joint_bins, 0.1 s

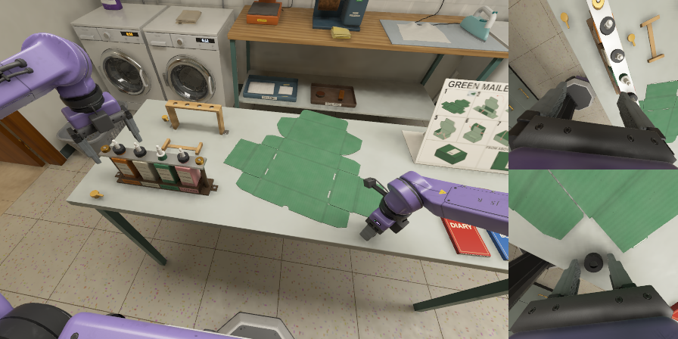R joints 117 59 36 113 74 67 -14, 443 -303 20, 0 0 -100, 67 -74 0, 50. L joints 142 72 48 103 -36 -117 -63, 465 400 257, 0 1 -100, 79 -61 -1, 94. Torso joints 800. Base. Camera 126 10 650, 62 8 -78, 13 -99 0

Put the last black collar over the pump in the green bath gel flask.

128 128 128 128 128 128 128 137 128 128 128 128 128 128 128 255 128 128 128 128
